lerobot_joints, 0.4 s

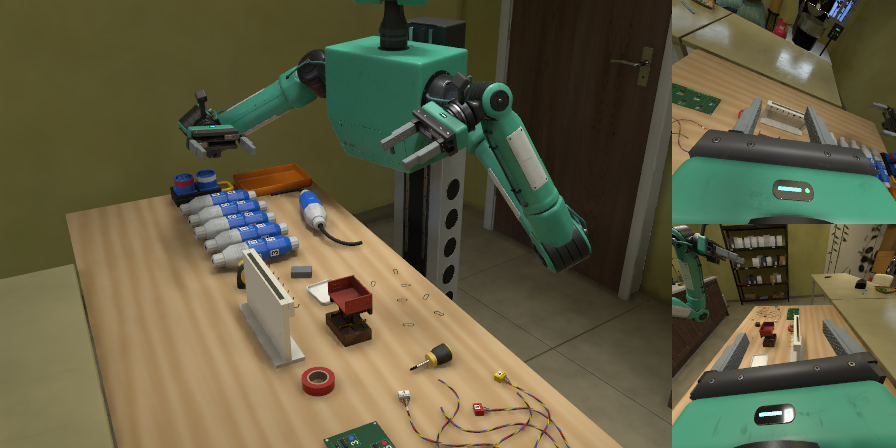R joints 41 48 -37 120 -74 35 -42, 545 -79 304, 28 96 -7, 96 -26 13, 110. L joints 19 51 28 137 -109 83 26, 489 375 393, 88 -33 -35, -27 -94 21, 64. Torso joints 610. Camera 1388 1104 814, -64 -63 -44, -70 72 -3
{"right_j1.pos": 41.3, "right_j2.pos": 47.8, "right_j3.pos": -37.0, "right_j4.pos": 120.4, "right_j5.pos": -73.8, "right_j6.pos": 35.4, "right_j7.pos": -41.8, "right_grip.pos": 100, "left_j1.pos": 19.3, "left_j2.pos": 50.8, "left_j3.pos": 27.8, "left_j4.pos": 137.4, "left_j5.pos": -108.6, "left_j6.pos": 83.5, "left_j7.pos": 26.1, "left_grip.pos": 58, "t1.pos": 610.1}

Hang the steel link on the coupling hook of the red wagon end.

{"right_j1.pos": 41.2, "right_j2.pos": 47.7, "right_j3.pos": -37.0, "right_j4.pos": 120.4, "right_j5.pos": -73.7, "right_j6.pos": 35.4, "right_j7.pos": -41.9, "right_grip.pos": 100, "left_j1.pos": 21.0, "left_j2.pos": 50.1, "left_j3.pos": 8.2, "left_j4.pos": 137.6, "left_j5.pos": -119.6, "left_j6.pos": 82.3, "left_j7.pos": 26.7, "left_grip.pos": 37, "t1.pos": 610.6}
